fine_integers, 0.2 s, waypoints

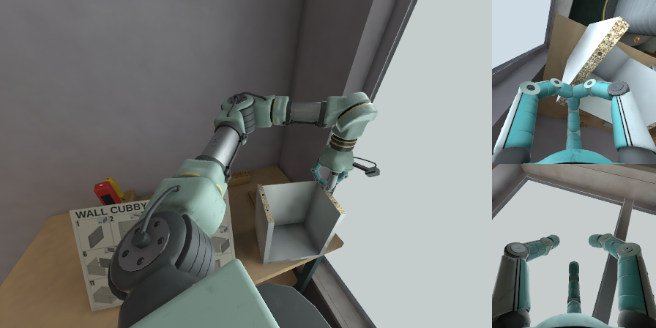R 398 -302 764, 50 -43 -75, 61 79 -5, 50, tips 0 -33 147, 29 17 147, -28 16 147. L 492 255 1052, 2 0 -100, -79 -61 -2, 0, tips 0 5 130, 5 -4 130, -6 -4 130. Base. Head 57 36. Camera 68 72 1419, 44 68 -59, 84 -55 0
39766,-30155,76444,7599,23259,-3563,5005,0,-3282,14664,2901,1662,14662,-2847,1633,14672,49182,25481,105219,-28087,13877,-271,0,0,507,12955,536,-449,13013,-630,-416,12991,0,0,0,9939,6259

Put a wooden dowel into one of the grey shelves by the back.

39844,-30106,76419,7594,23273,-3587,4991,0,-3279,14722,2960,1674,14675,-2886,1690,14701,49074,25543,103626,-28107,13904,1,3374,0,-1935,10720,-2464,1459,9220,2469,1393,9300,-23,-3,2,9919,6258
